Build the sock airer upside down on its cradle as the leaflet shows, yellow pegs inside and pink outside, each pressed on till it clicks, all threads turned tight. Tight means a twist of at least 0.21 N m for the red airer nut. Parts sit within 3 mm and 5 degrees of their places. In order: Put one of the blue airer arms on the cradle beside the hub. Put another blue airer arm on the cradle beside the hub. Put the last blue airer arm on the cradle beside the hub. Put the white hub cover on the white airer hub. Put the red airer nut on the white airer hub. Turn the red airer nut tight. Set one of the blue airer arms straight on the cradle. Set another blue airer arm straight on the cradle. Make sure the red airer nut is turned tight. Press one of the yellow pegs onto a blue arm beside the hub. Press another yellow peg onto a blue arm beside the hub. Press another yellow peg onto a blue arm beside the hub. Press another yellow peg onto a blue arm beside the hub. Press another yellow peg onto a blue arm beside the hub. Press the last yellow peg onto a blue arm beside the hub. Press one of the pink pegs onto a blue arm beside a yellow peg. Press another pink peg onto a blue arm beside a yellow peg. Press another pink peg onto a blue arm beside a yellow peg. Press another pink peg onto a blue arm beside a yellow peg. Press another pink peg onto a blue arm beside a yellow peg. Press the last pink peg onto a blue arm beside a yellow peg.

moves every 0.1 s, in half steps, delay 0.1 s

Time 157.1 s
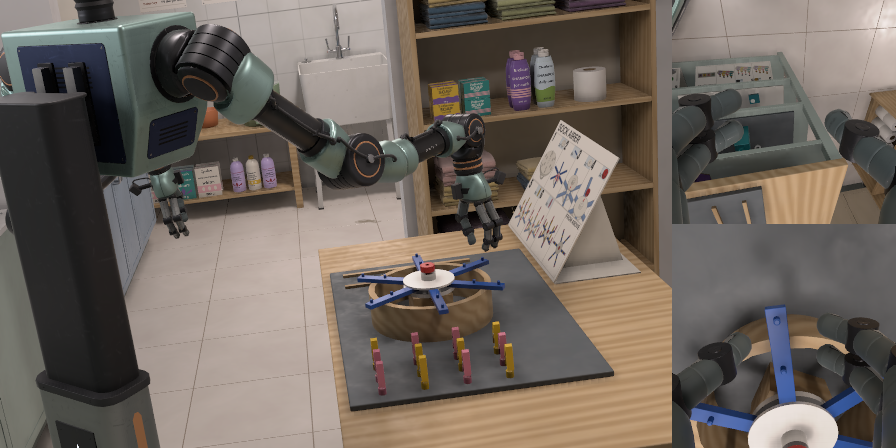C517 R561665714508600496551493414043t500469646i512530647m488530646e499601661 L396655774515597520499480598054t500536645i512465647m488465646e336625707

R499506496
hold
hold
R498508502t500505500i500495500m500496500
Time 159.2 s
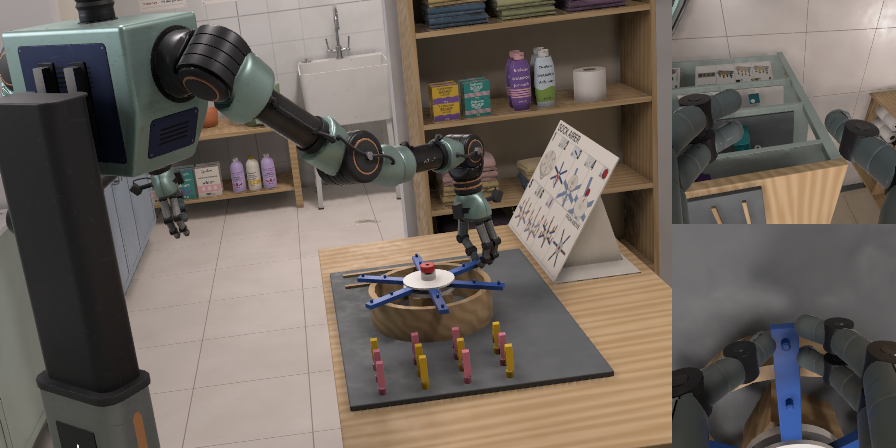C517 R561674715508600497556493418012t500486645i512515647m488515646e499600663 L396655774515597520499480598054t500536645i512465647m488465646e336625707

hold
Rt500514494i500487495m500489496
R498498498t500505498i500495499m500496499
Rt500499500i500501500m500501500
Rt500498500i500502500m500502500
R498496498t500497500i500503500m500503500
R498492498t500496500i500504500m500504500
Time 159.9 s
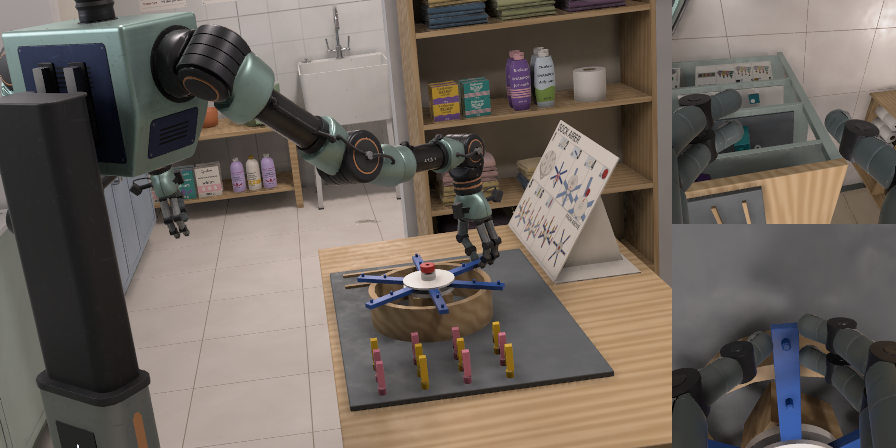C517 R561674715508600497557493418016t500484645i512517647m488518647e499600663 L396655774515597520499480598054t500536645i512465647m488465646e336625707

R496472497500498500500t500488500i500511499m500511500
R493452493500494500500i500509499m500509500
R474440480500478502500m500506500
R452442465499462506500
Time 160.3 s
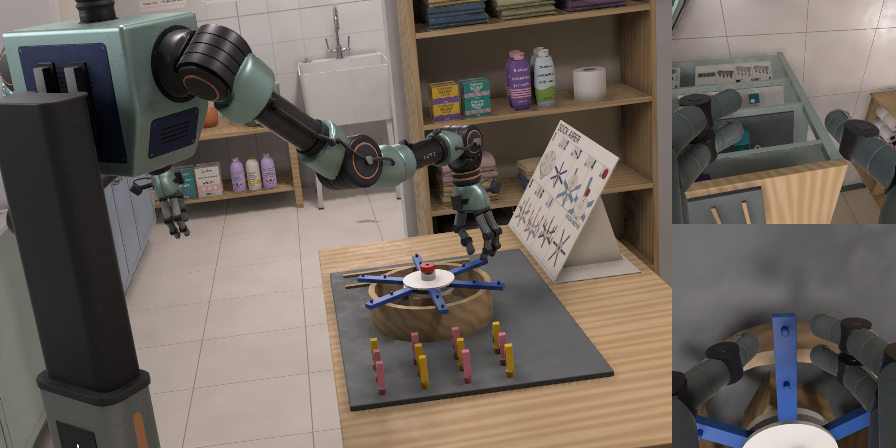C517 R560668715508600498559493420036t500473645i512526646m488526647e498602661 L396655774515597520499480598054t500536645i512465647m488465646e336625707

R432450451499446508500
R415468438499438508500
R404486433499432510500
R408498435499438510500
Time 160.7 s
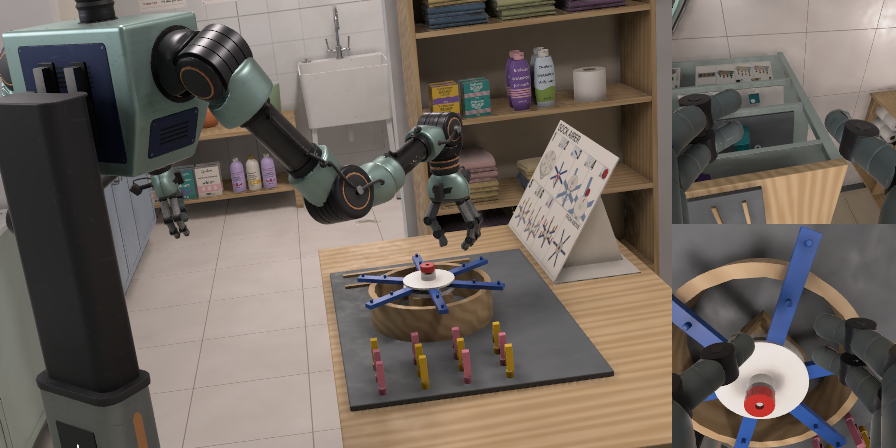C517 R545660705505600500586496448038t500472645i512528646m488527647e493612647 L396655774515597520499480598054t500536645i512465647m488465646e336625707

R422508447499452508500
R448522465499472506500
R474530482499488504500
R491530493
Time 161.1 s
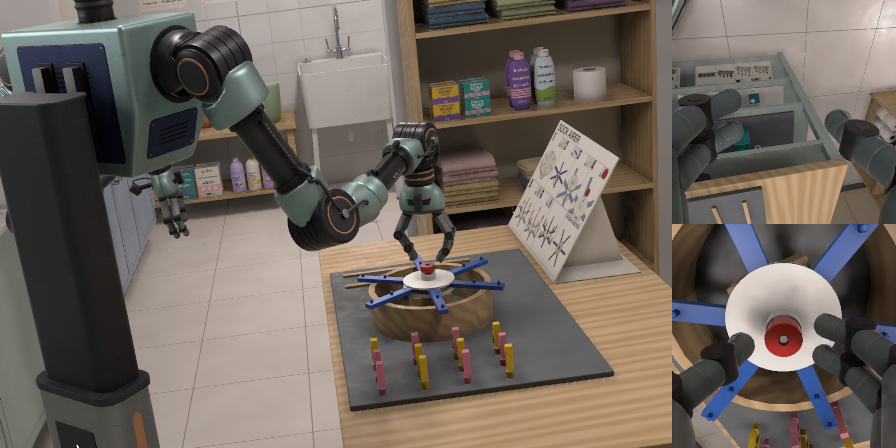C517 R532661696501600500597499474038t500472645i512528646m488527647e486619633 L396655774515597520499480598054t500536645i512465647m488465646e336625707

R496522497500500500500
R498510498
hold
hold
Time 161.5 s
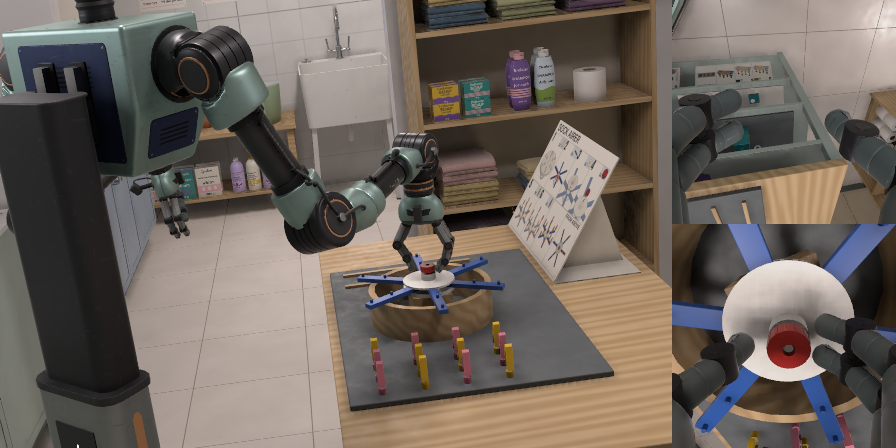C517 R531666695500600500597500476038t500472645i512528646m488527647e484620632 L396655774515597520499480598054t500536645i512465647m488465646e336625707

hold
R498498498500502500500t500506500i500494500m500493500
R499500496500504500500t500511500i500489500m500488500
R499500496500504500500t500511500i500489500m500488500
R499500496500506500500t500502499i500498499m500497499
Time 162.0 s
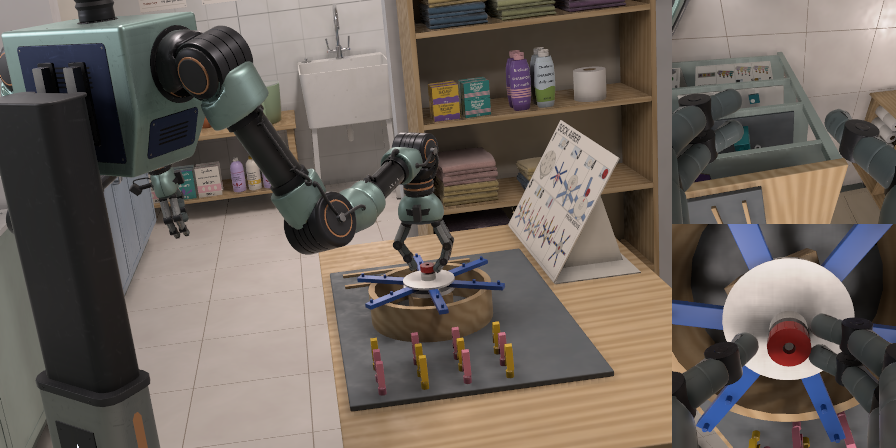C517 R531666695500600500597500474029t500476645i512523646m488522647e484620632 L396655774515597520499480598054t500536645i512465647m488465646e336625707

R498502498500518500500t500509496i500494497m500492496
R498504498500534500500t500519491i500487495m500484493
R498504500500554500500t500525488i500482493m500480492
R498502500500570500500t500524488m500479492
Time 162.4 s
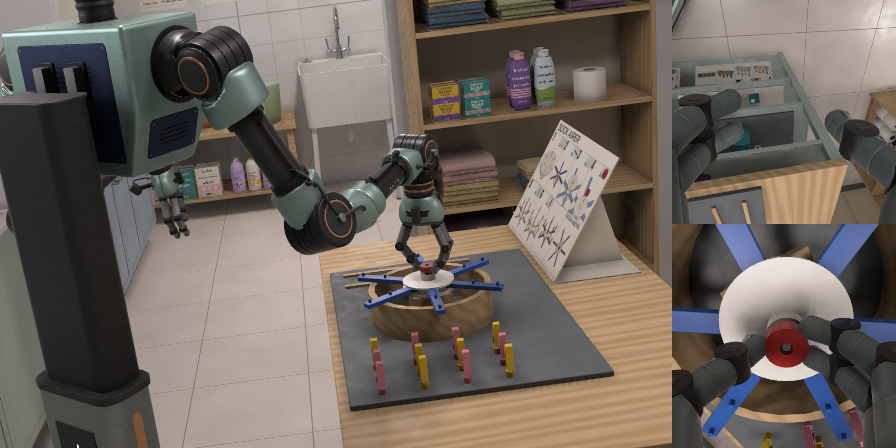C517 R531667695500600500594500466020t500481644i512518645m488519646e484620631 L396655774515597520499480598054t500536645i512465647m488465646e336625707

R498502500500572500500t500525487i500482493m500476490
R498502500500560500500t500525487i500482492
R498502500500538500500
hold
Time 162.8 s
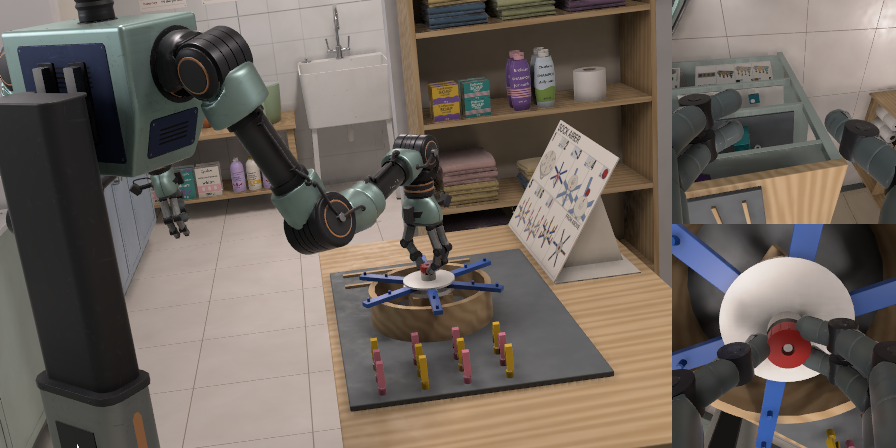C517 R531667695500600500567500426016t500483643i512516645m488519646e484620632 L396655774515597520499480598054t500536645i512465647m488465646e336625707

hold
hold
R496500497502508500500
R496500497502516500500
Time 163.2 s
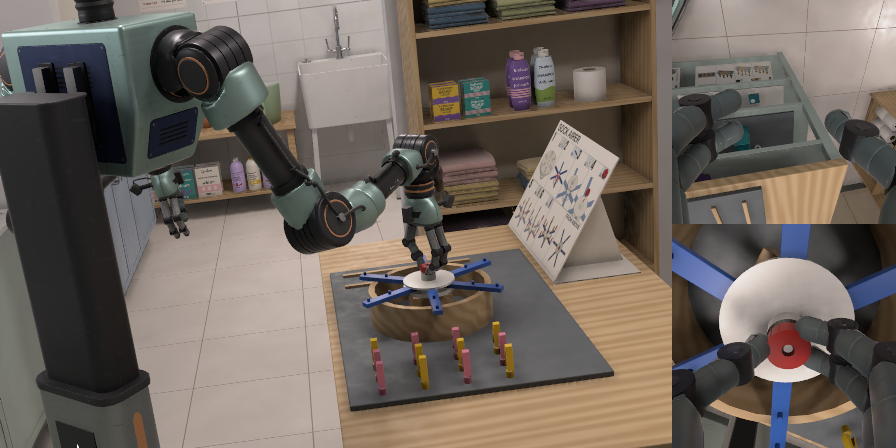C517 R532667695501600500562499422016t500483643i512515644m488519646e484620632 L396655774515597520499480598054t500536645i512465647m488465646e336625707

R496500499500520502500
R496500499500520502500
hold
R496500497500506500500
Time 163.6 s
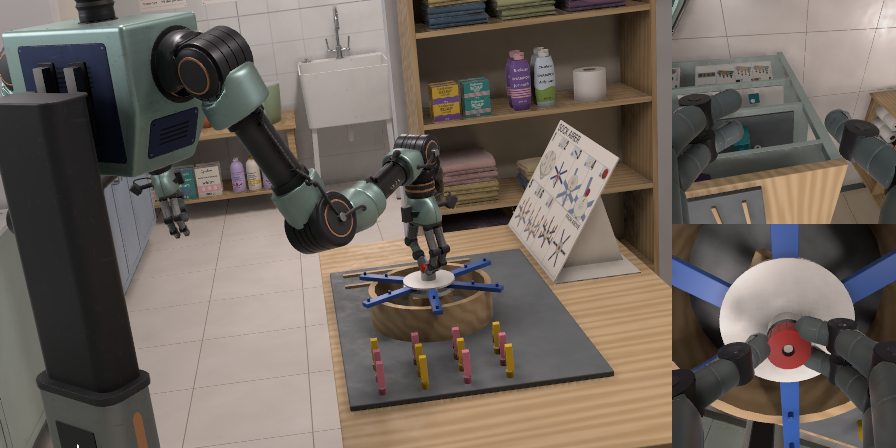C517 R532667695500600500552500415016t500484643i512515644m488519646e484620632 L396655774515597520499480598054t500536645i512465647m488465646e336625707

hold
hold
R496500499502496500500t500519491i500487495m500482493
R496498499502492500500t500507497i500495498m500493498
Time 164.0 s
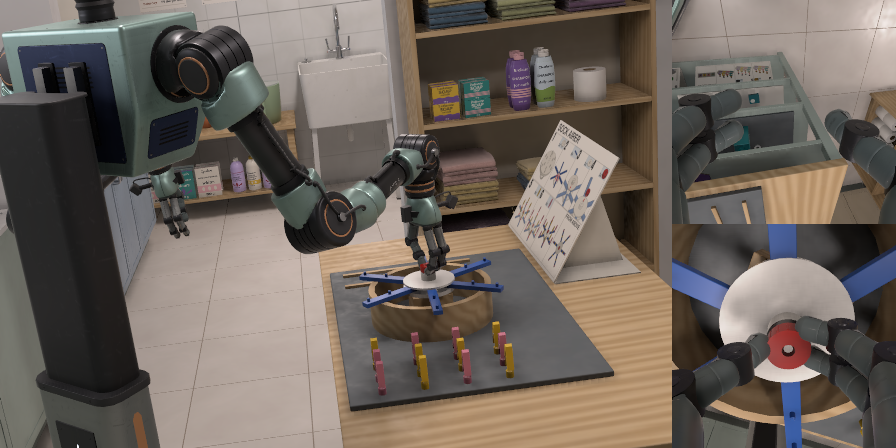C517 R532667695500600499552499414016t500484643i512515644m488519646e484620632 L396655774515597520499480598054t500536645i512465647m488465646e336625707

R496496499500492500500t500499500i500501500m500501500
R498496500500494500500t500498500i500502500m500502500
R496496499500496500500t500498500i500503500m500502500
R496490497m500501500
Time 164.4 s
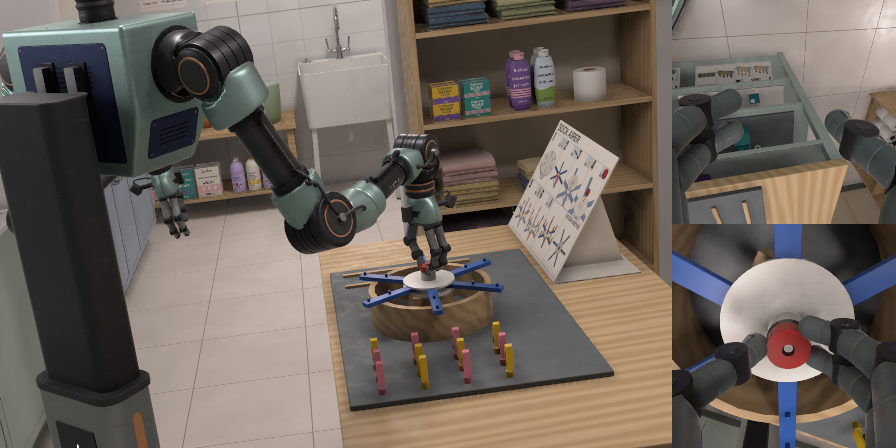C517 R532667695500600500556500417021t500481644i512518645m488521646e484620632 L396655774515597520499480598054t500536645i512465647m488465646e336625707

R499468496498498502500t500499500
R500446486496496499500
R502436452493488495500
R502446409489480492500t500497501i500502501m500501500
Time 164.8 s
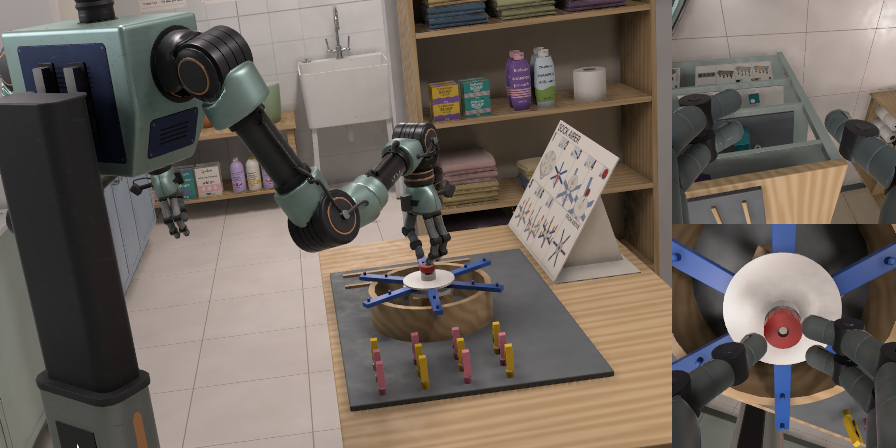C517 R532660693501600498558498419023t500480644i512519645m488522646e485619632 L396655774515597520499480598054t500536645i512465647m488465646e336625707

R505466376481472489500t500496501i500503501
R505488359475468491500i500504501m500502500
R505508353467466494500t500497501i500503501
R504520363464468495500i500502501
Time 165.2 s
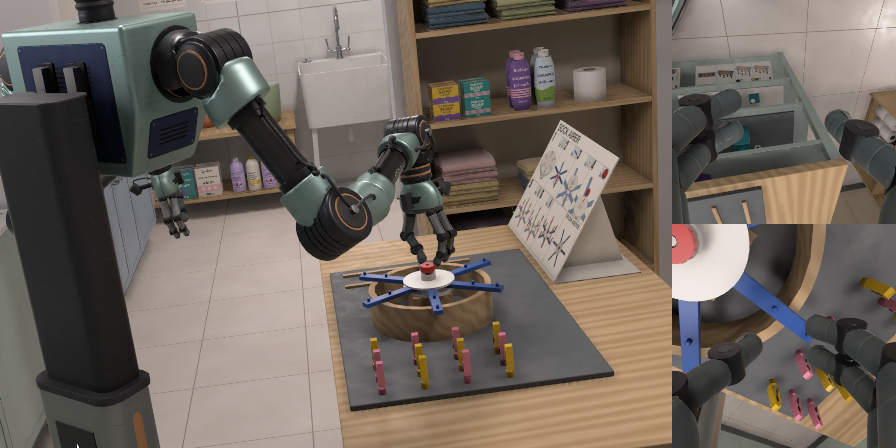C517 R533654668509598485573483433029t500477645i512522645m488523646e491614611 L396655774515597520499480598054t500536645i512465647m488465646e336625707

R505536374466472497500
R502542393474478499500
R502542422486486498500
R500532454498492498500
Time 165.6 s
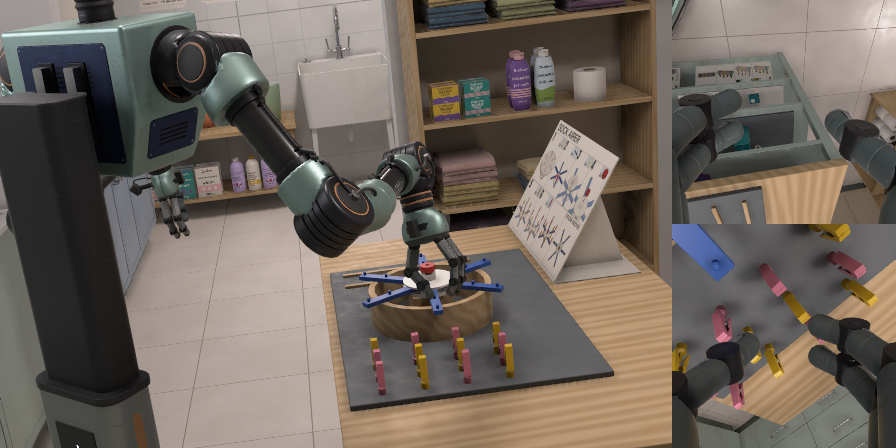C517 R534662643515593467583469453031t500475645i512524646m488524646e492605592 L396655774515597520499480598054t500536645i512465647m488465646e336625707

R499518478
R497506492500500500500
hold
R498498502
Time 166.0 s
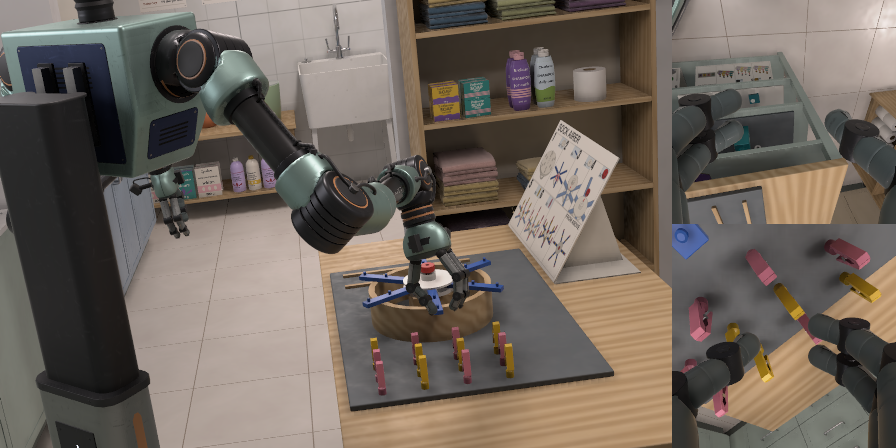C517 R534666639517593467584469455031t500475645i512524646m488524646e491602586 L396655774515597520499480598054t500536645i512465647m488465646e336625707

B500501499
B494507495
B484517488
B475525482
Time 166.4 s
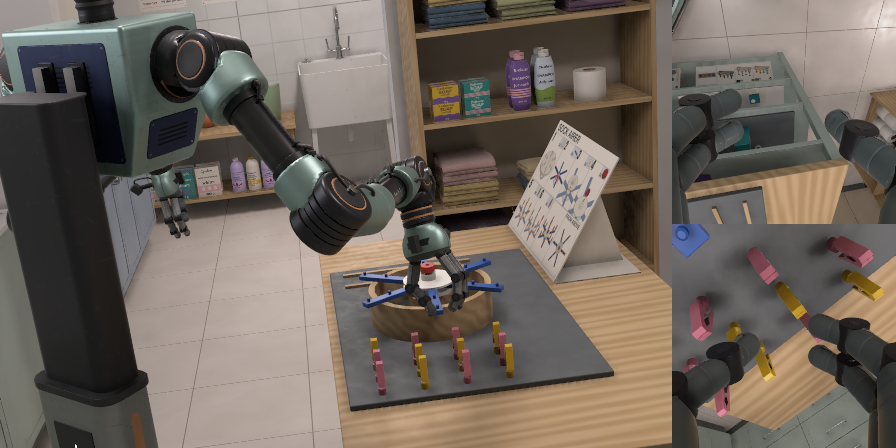C517 R533666639516593467583469454031t500475645i512524646m488524646e490602586 L396655774515597520500480598054t500536645i512465647m488465646e336625708

B475525482
B484515489
hold
hold
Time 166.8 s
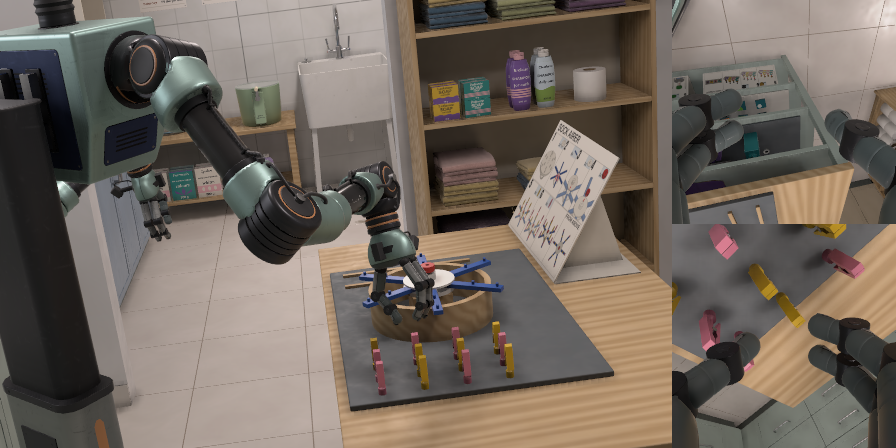C517 R517664630516593466581468451031t500475645i512524646m488524646e475602579 L386654771517597519504480598054t500536645i512465647m488465646e325625708

hold
hold
hold
hold
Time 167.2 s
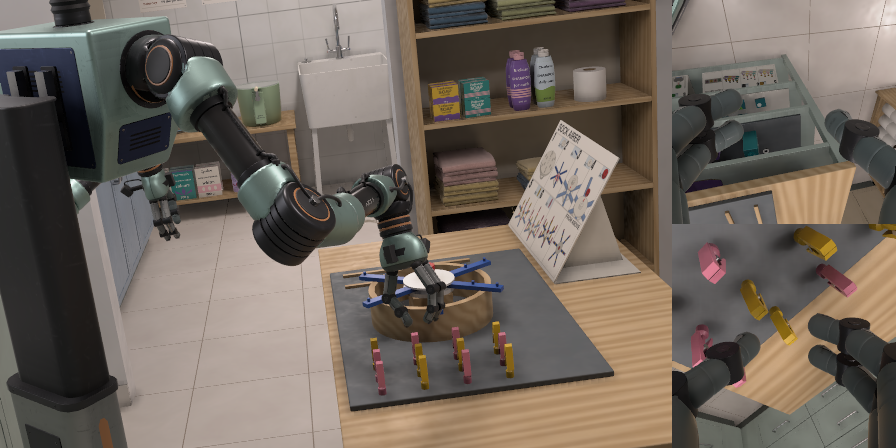C517 R522667631514593466581470450031t500475645i512524646m488524646e475602580 L391655772515597519504480598054t500536645i512465647m488465646e327625708

hold
hold
hold
hold
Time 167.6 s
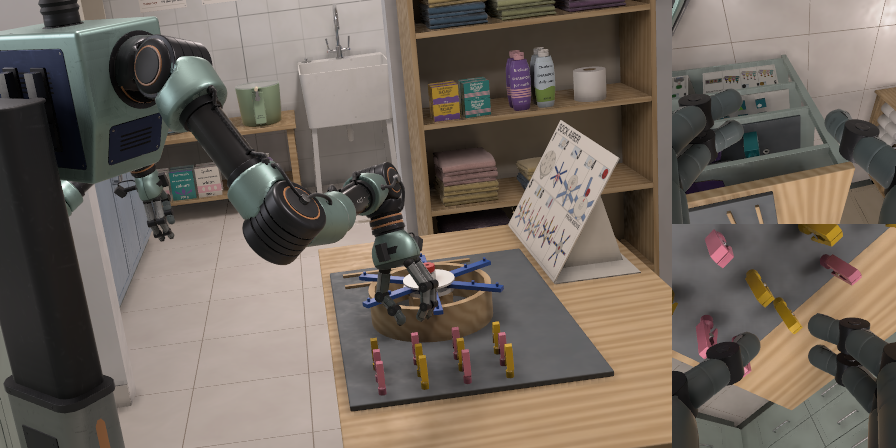C517 R519665630515593466581469451031t500475645i512524646m488524646e475602580 L388655772516597519504480598054t500536645i512465647m488465646e326625708

R483500510502500500500
R457498518504498501500
R427500533506496501500
R414506541508496499500
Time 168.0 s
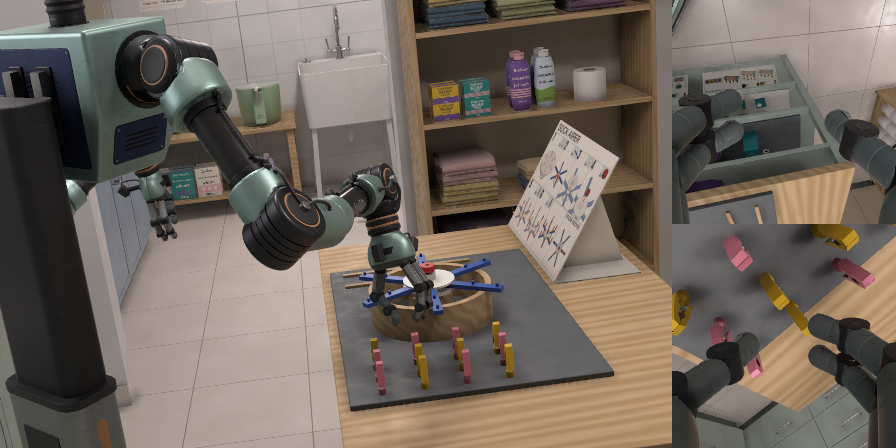C517 R515666633515594468582470451031t500475645i512524646m488524646e473604580 L389655772516597519504480598054t500536645i512465647m488465646e326625708

R420520540508496499500
R441532531506498501500
R470532516
R487528506502500500500
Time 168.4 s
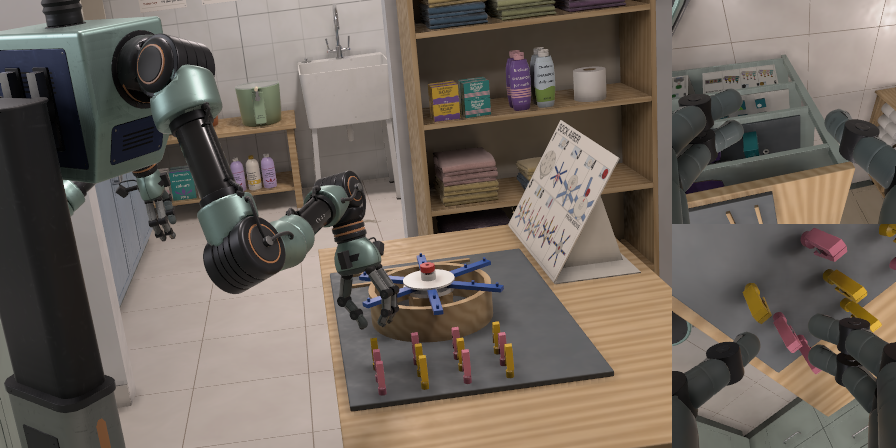C517 R502670640516595473583472451031t500475645i512524646m488524646e457614585 L388655772516597519504480598054t500536645i512465647m488465646e326625708

R498516500
hold
hold
hold
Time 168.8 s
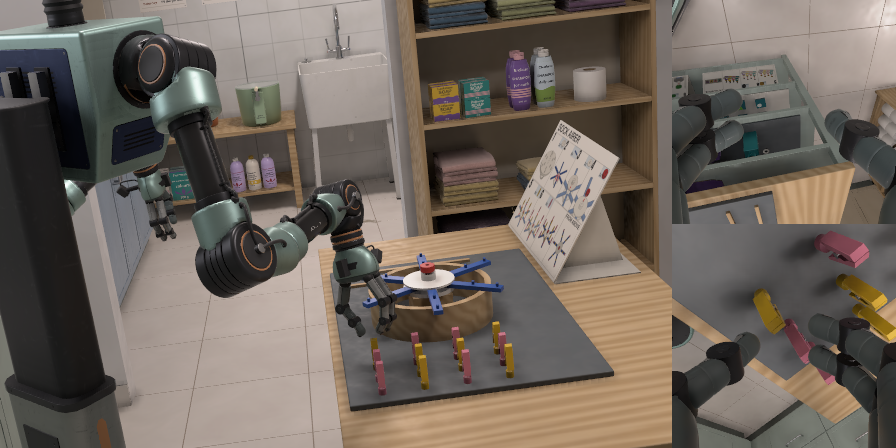C517 R501674641515595473583473451031t500475645i512524646m488524646e453617587 L389655772516597519504480598054t500536645i512465647m488465646e326625708

R496512497t500504500i500496500m500497500
R495528495500502500500m500496500
R495536495t500504500i500496500m500496500
R496530497500502500500t500504500i500496500m500496500
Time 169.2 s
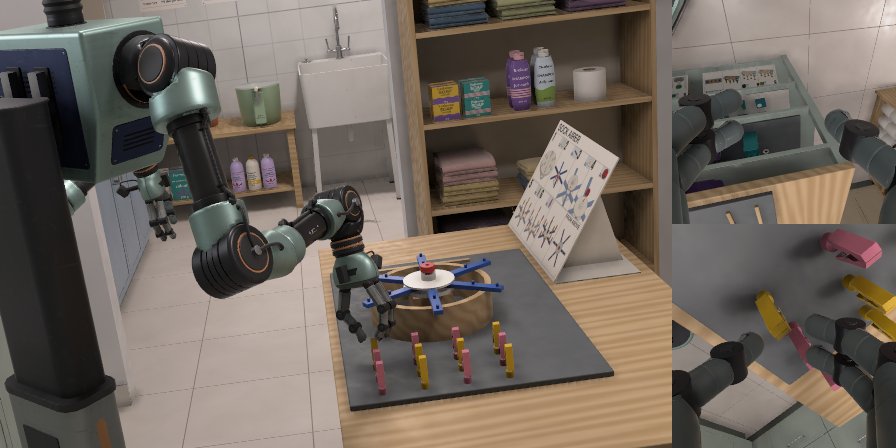C517 R500677641515595473582473450025t500478645i512521646m488522646e451617588 L389655772516597519504480598054t500536645i512465647m488465646e326625708

R498520500t500504500i500496500m500496500
R498510500t500504500i500496500m500496500
Rt500504500i500496500m500496500
Rt500504500i500496500m500496500
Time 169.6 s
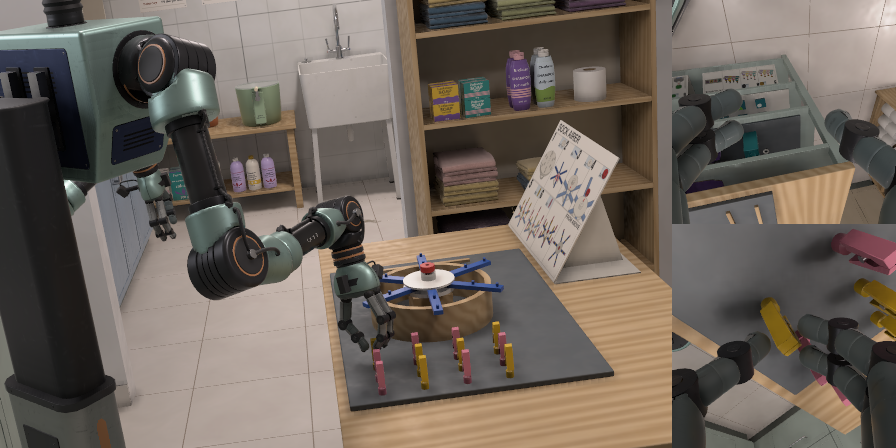C517 R500681641515595473582473450017t500483645i512517646m488517646e449618589 L389655772516597519504480598054t500536645i512465647m488465646e326625708

Rt500504500i500496500m500496500
Rt500504500i500496500m500496500
Rt500504500i500496500m500496500
Rt500502500i500495500m500496500
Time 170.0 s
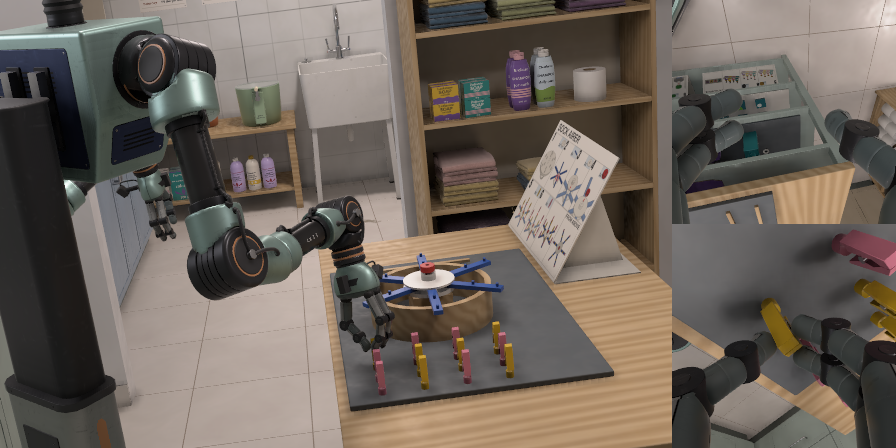C517 R500681641515595473582473450009t500487645i512513647m488513646e449619589 L389655772516597519504480598054t500536645i512465647m488465646e326625708

Rt500499500i500501500m500496500
R498494498i500501499m500496500
R498482498498500500500m500496500
R501464504496500499500m500496500
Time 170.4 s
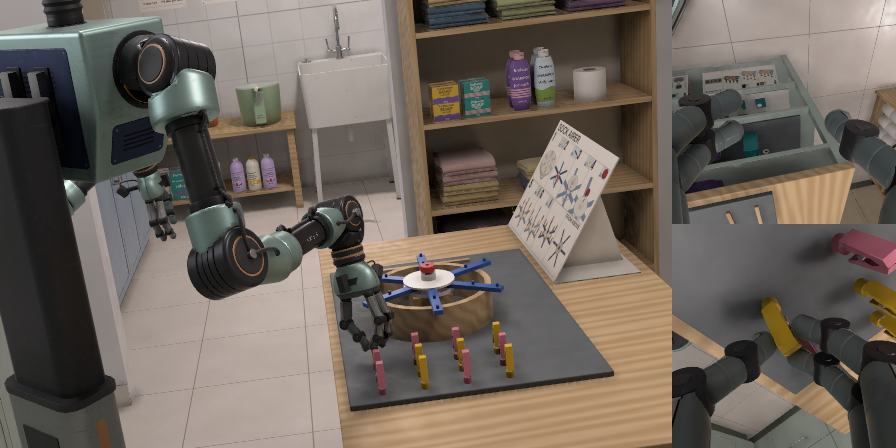C517 R500681641515595473582473450007t500487646i512513647m488509646e449618589 L389655772516597519504480598054t500536645i512465647m488465646e326625708

R510438528496502499500t500507497i500495498m500496498
R521422555498502498500t500519491i500485495m500488494
R531426585507500493500t500500501i500501500m500498500
R538438608514500488500t500508497i500491497m500494498
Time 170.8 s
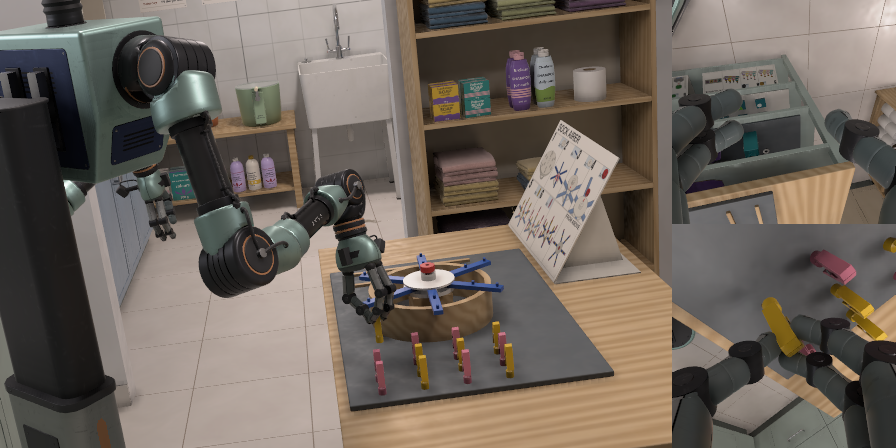C517 R503668648516595472581471450000t500491644i512513646m488502644e452620595 L389655772516597519504480598054t500536645i512465647m488465646e326625708

R541452618512500487500t500518490i500481491m500488494
R546460627510500487500t500527482i500474487m500480488
R545468629503502492500m500483489
R546472627496504497500t500525484i500474486m500484490
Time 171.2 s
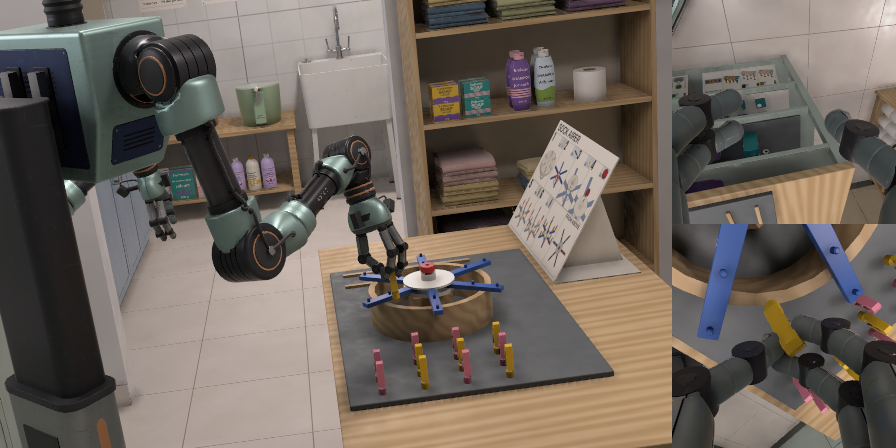C517 R513659673524595479579469447000t500493643i512513646m488497642e454625620 L389655772516597519504480598054t500536645i512465647m488465646e326625708

R548474627492504503500t500524485i500473486m500485491
R548478623491504507500
R545482617493504507500t500524486
R542484609497504506500
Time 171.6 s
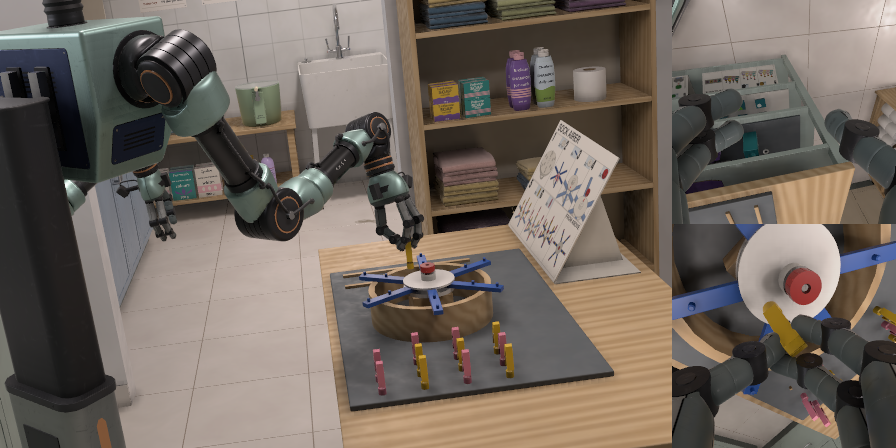C517 R523654699519594472578468446000t500493643i512513646m488496642e461618651 L389655772516597519504480598054t500536645i512465647m488465646e326625708

R533492587502502500500
R523498570505500493500
R513508540505498491500
R504512515
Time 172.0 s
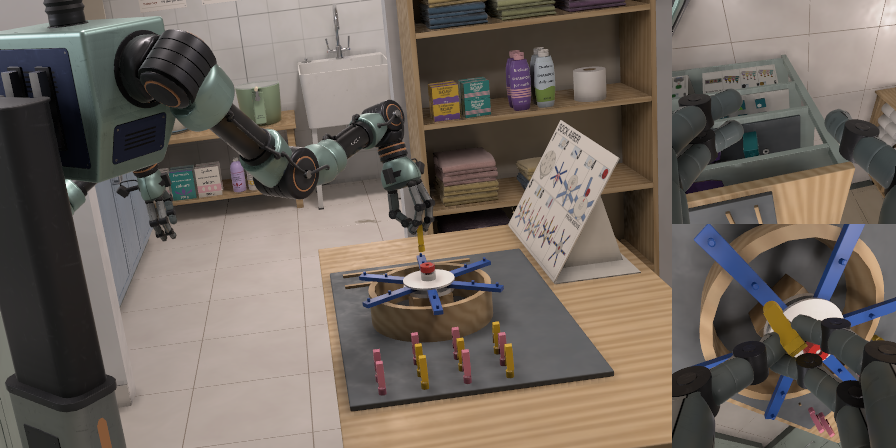C517 R529653715519594472577468446000t500493643i512513646m488496642e469605669 L389655772516597519504480598054t500536645i512465647m488465646e326625708

R500510500
hold
R500500498502500500500
hold
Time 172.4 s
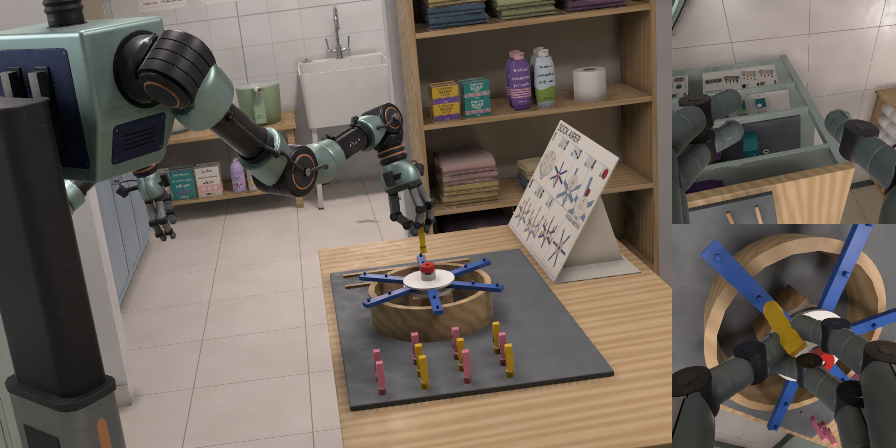C517 R530655718522594473577467446000t500493643i512513646m488496642e469604670 L389655772516597519504480598054t500536645i512465647m488465646e326625708

hold
R498506498502494502500i500472485
R496516497503488506500
R496520497503490506500
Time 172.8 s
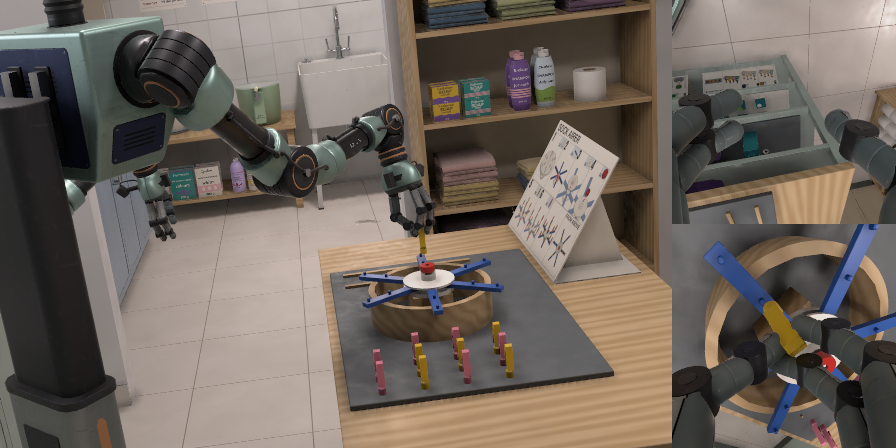C517 R530656718521594475579468447000t500493643i512513646m488496642e469604669 L389655772516597519504480598054t500536645i512465647m488465646e326625708

R498518498
R500516498
R500514498
R498514498
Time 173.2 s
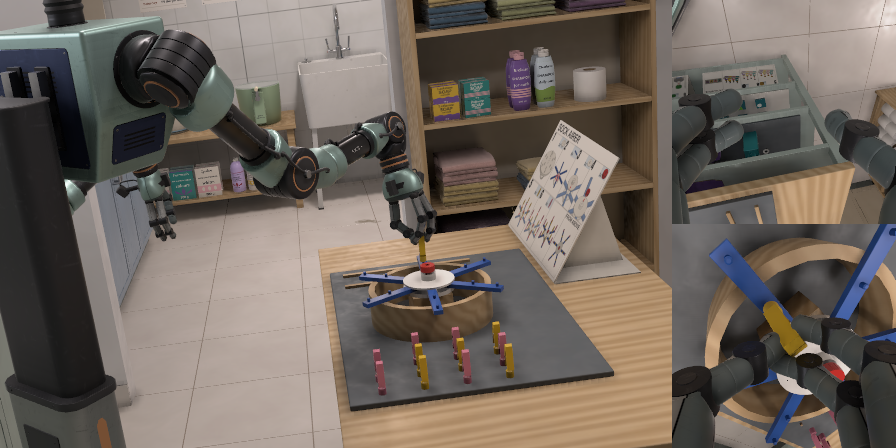C517 R530660718520595477581471449000t500493643i512513646m488496642e469605668 L389655772516597519504480598054t500536645i512465647m488465646e326625708

R497516494t500523486
R497520494498498502500
R499524494
R499522494
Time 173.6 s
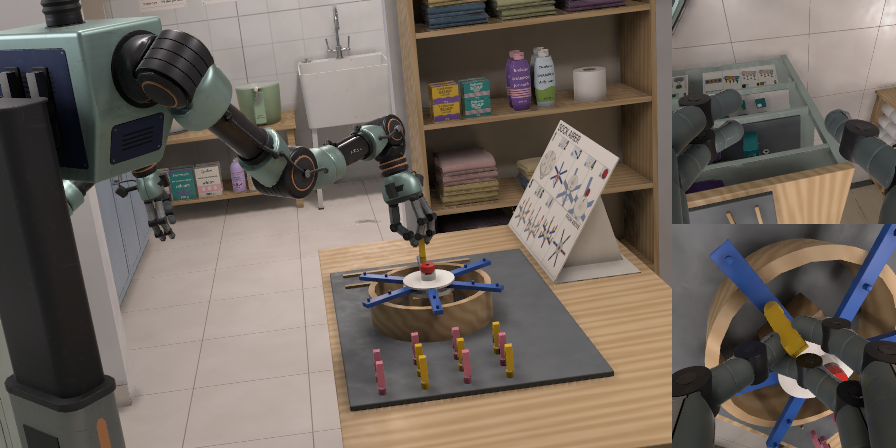C517 R529662718520595476581470450000t500494643i512513646m488496642e469604669 L388655772516597519504480598054t500536645i512465647m488465646e326625708

Rt500522487i500471484
hold
hold
R499508496500500502500t500514493i500481492m500491495
R501500496t500502499i500496499m500498499
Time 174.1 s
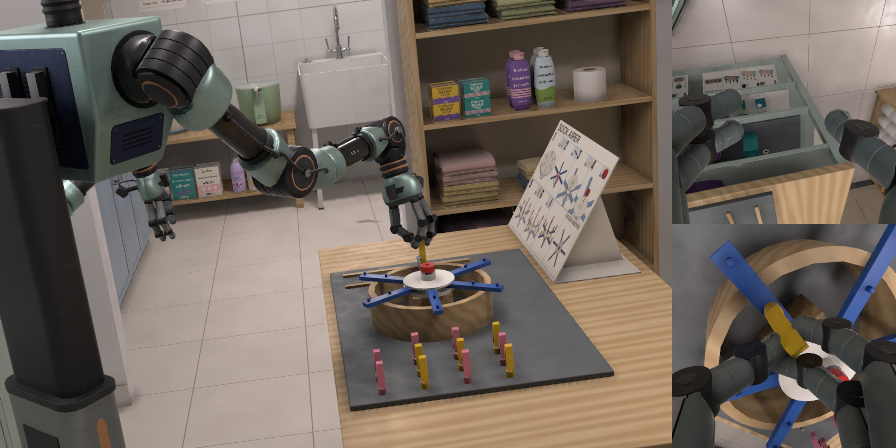C517 R529662718520595476581470450000t500494643i512513646m488496642e469604669 L388655772516597519504480598054t500536645i512465647m488465646e326625708

R501498496500500500500t500499500i500501500m500501500
R501498496t500498500i500502500m500502500
R498498498t500497500i500503500m500503500
R499492496t500494500i500506500m500509501
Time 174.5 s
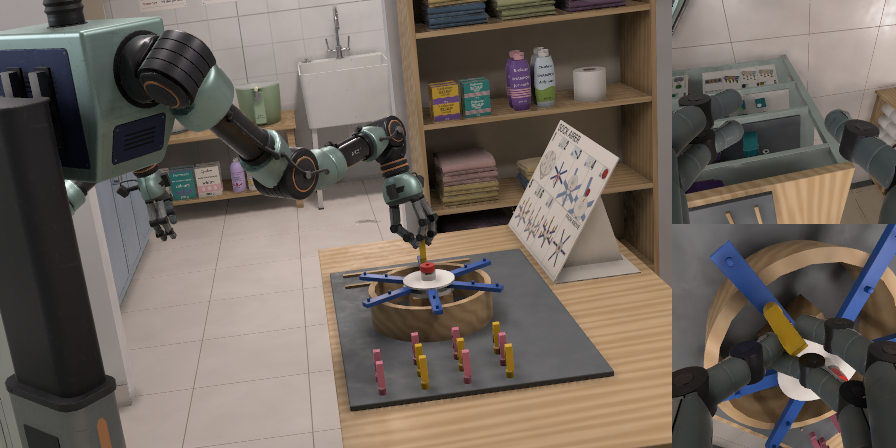C517 R530662718520595477581470450000t500491643i512515646m488498643e469605668 L389655772516597519504480598054t500536645i512465647m488465646e326625708

R499476494t500487501i500513500m500519502
R498462486500502502500t500487502i500512500m500521503
R494468453497502506500i500506500m500517503
R491482416495502507500t500495501i500499500m500511502
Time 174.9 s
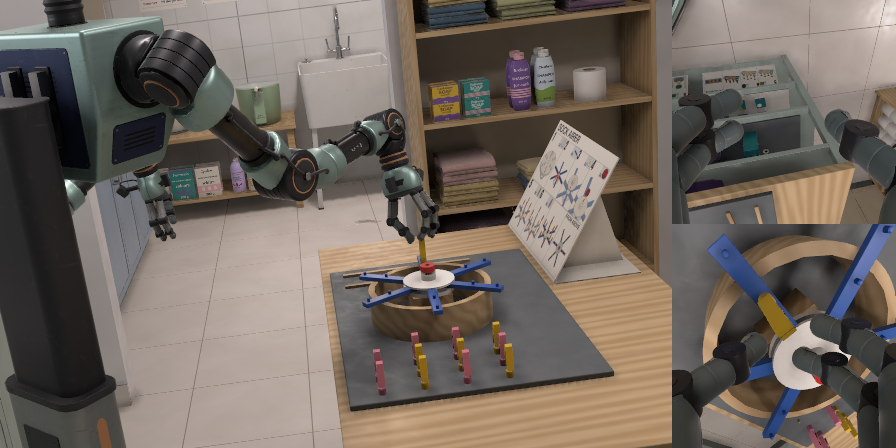C517 R529657716519595476581471450025t500479645i512526646m488516645e469605668 L389655772516597519504480598054t500536645i512465647m488465646e326625708

R487498383
R486502367498500502500
R484508361498500498500t500499500
R484510361501500494500
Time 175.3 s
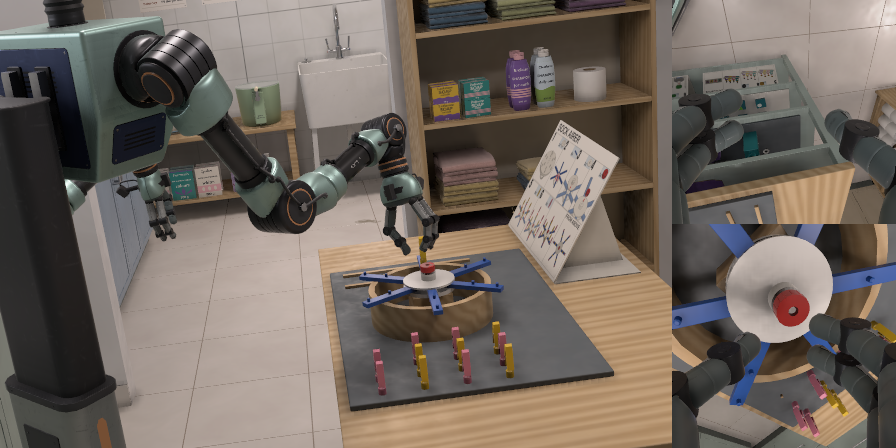C517 R527657693517595475582472450031t500476645i512524646m488523646e467616651 L389655772516597519504480598054t500536645i512465647m488465646e326625708

R484512361499500494500
R484512363497500496500
R486516367492502501500
R486520365487502506500
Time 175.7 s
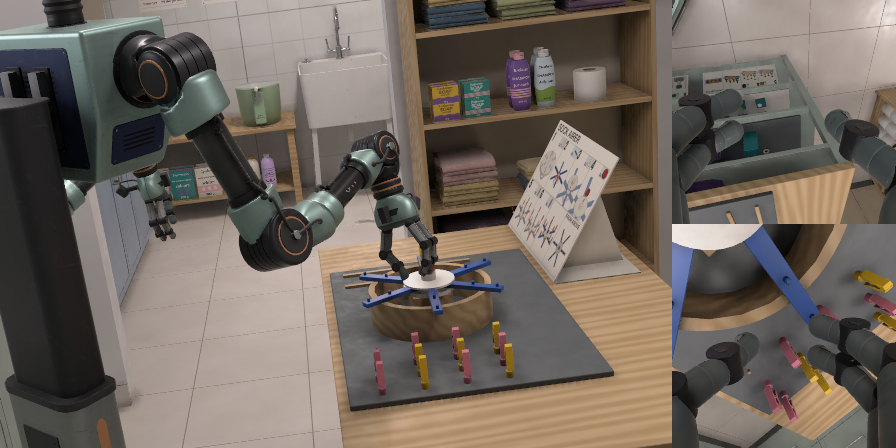C517 R523659665521594474581468450031t500475645i512524646m488523646e465622621 L389655772516597519504480598054t500536645i512465647m488465646e326625708

R488524365485504510500
R487530369487504510500
R488538393
R489542420500500502500
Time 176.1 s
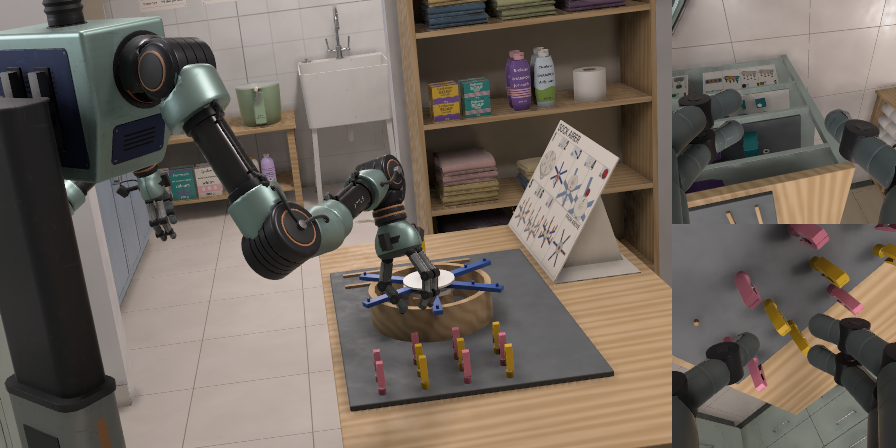C517 R521665638515592465582468452031t500475645i512524646m488523646e470613593 L389655772516597519504480598054t500536645i512465647m488465646e326625708

R492538453504500501500
R495530479504500499500
R499516496
hold
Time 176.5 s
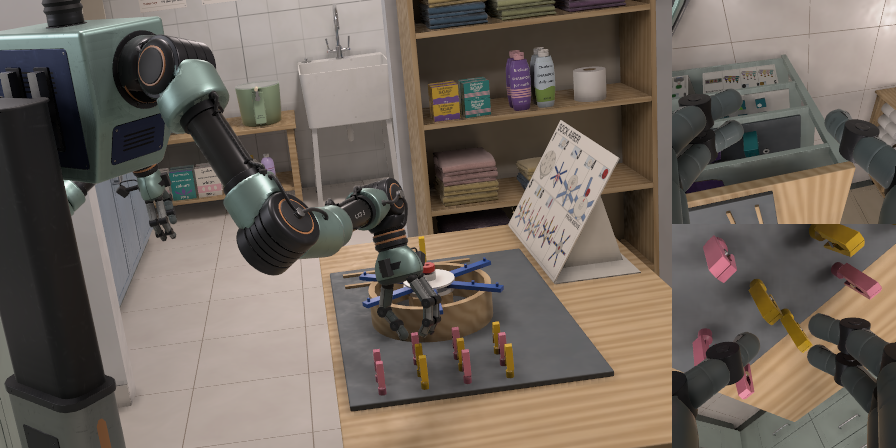C517 R519672630515593467582469451031t500475645i512524646m488523646e471606582 L389655772516597519504480598054t500536645i512465647m488465646e326625708

R498498500
hold
hold
hold
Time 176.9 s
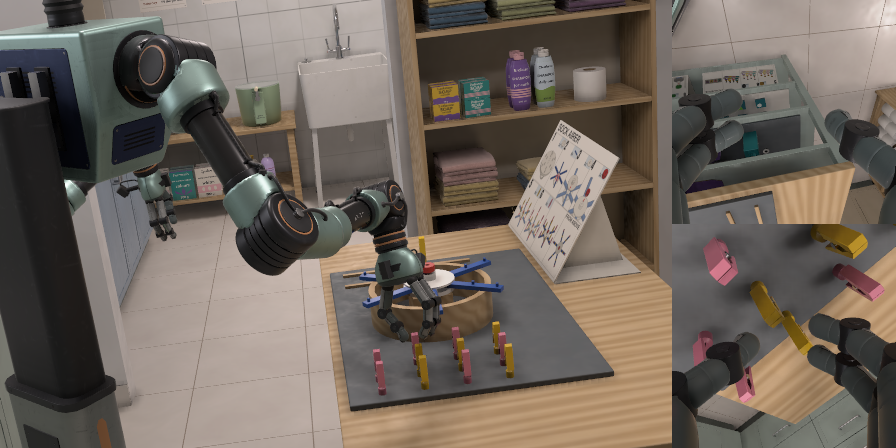C517 R519673630515593467582469451031t500475645i512524646m488523646e470606582 L389655772516597519504480598054t500536645i512465647m488465646e326625708

R498514500500502500500t500504500i500496500m500495500
R498530500500506500500
R498538500t500504500i500495500
R498532500t500504500i500496500m500495500
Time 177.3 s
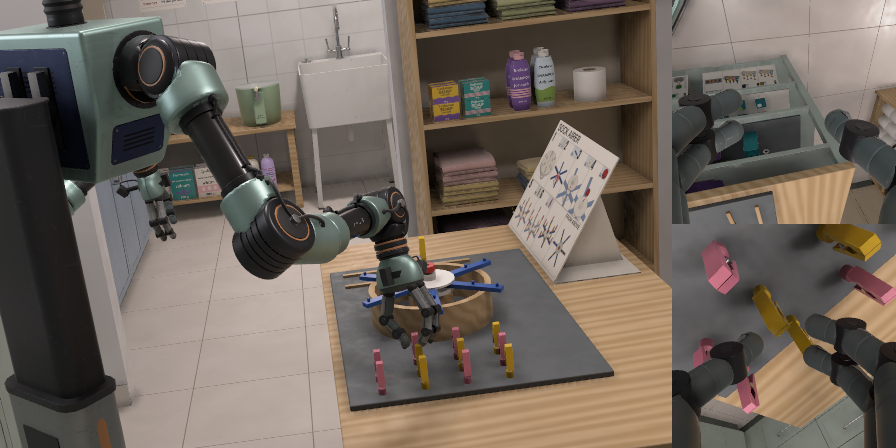C517 R519677630514593466580469449025t500478645i512521646m488520646e468608584 L389655772516597519504480598054t500536645i512465647m488465646e326625708

R498522500t500504500i500496500m500495500
Rt500504500i500496500
R498502500t500504500i500496500m500495500
Rt500504500i500496500m500495500
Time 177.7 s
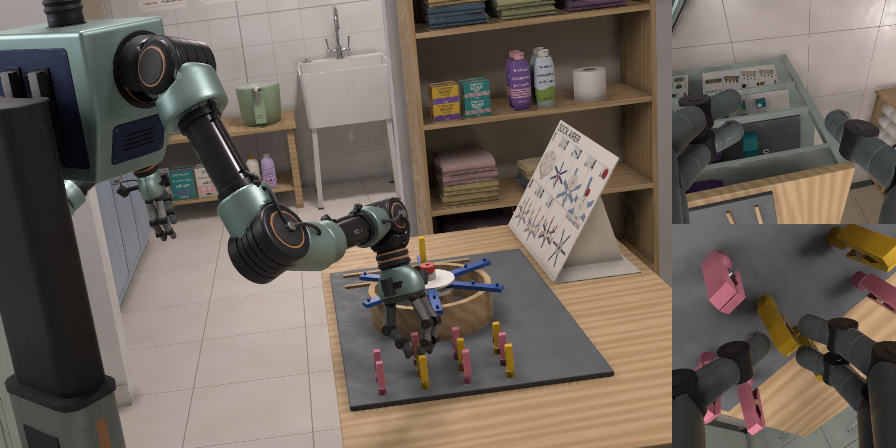C517 R520681630514593466580469449016t500483645i512517646m488515646e466611586 L389655772516597519504480598054t500536645i512465647m488465646e326625708

Rt500504500i500496500m500495500
Rt500504500i500496500m500495500
Rt500504500i500495500m500495500
Rt500502500i500495500m500495500
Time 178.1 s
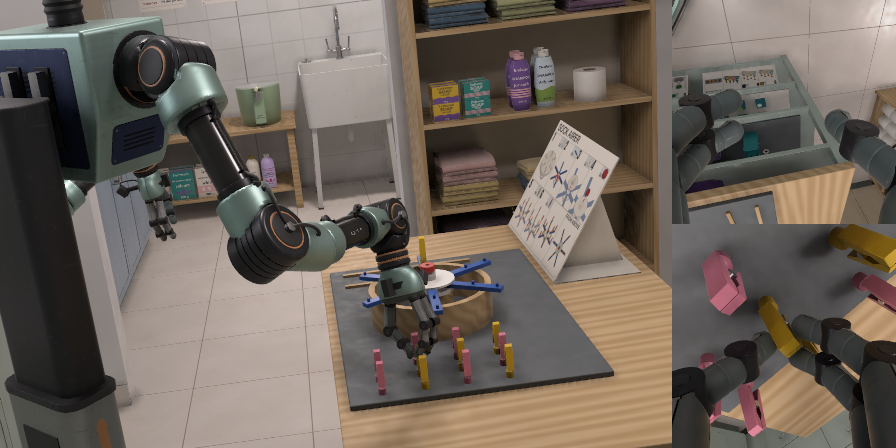C517 R519682630514593466580469449008t500487645i512513647m488510647e466611586 L389655772516597519504480598054t500536645i512465647m488465646e326625708

Rt500501500i500499500m500498500
R498494498t500512495i500491496m500492496
R498482498t500523487i500482491m500484491
R498462500500498500500t500531480i500474486m500478487
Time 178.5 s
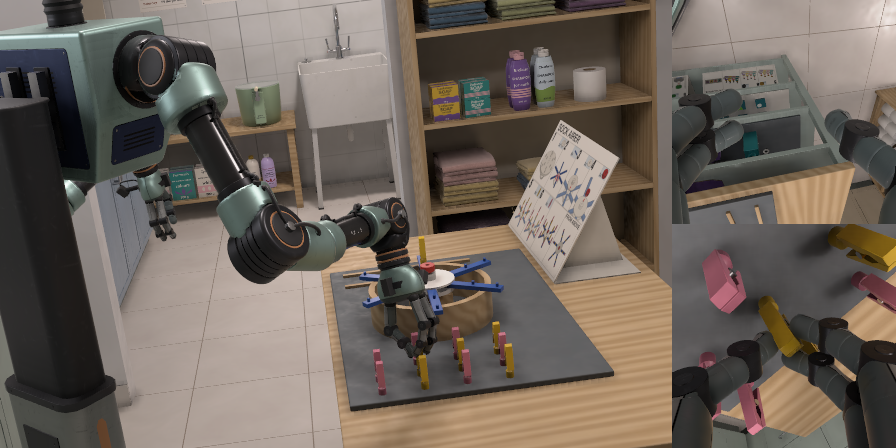C517 R519681630514593466580469449003t500488645i512512647m488505646e466611586 L389655772516597519504480598054t500536645i512465647m488465646e326625708

R497430508502490500500t500527483m500483490
R495404522504480503500i500471485
R491394551506464503500
R485400579508452503500
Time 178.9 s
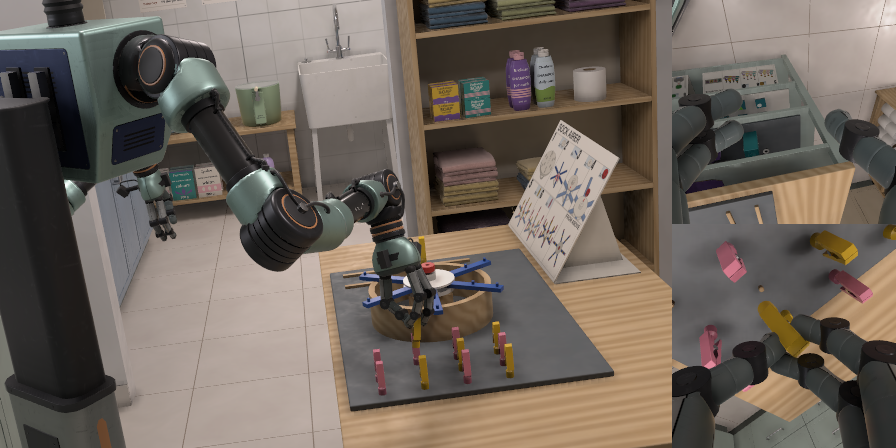C517 R519666633517594470585471457000t500493643i512513647m488497642e472604581 L389655772516597519504480598054t500536645i512465647m488465646e326625708

R481420609508446501500
R479446624506444501500
R478468634504446499500
R478480634504446497500
